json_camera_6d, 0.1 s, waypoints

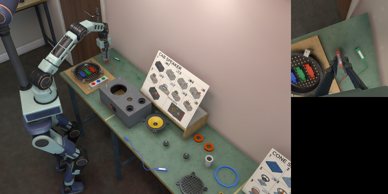R -312 -307 2331, -1 69 73, 80 -43 42, 16. Base. Camera 1532, 1 -69 -72
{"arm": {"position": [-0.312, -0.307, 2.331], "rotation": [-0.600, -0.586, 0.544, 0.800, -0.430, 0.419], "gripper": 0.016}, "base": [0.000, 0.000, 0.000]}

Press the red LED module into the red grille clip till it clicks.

{"arm": {"position": [-0.362, -0.278, 2.275], "rotation": [-0.582, -0.590, 0.559, 0.813, -0.410, 0.414], "gripper": 0.000}, "base": [0.000, 0.000, 0.000]}
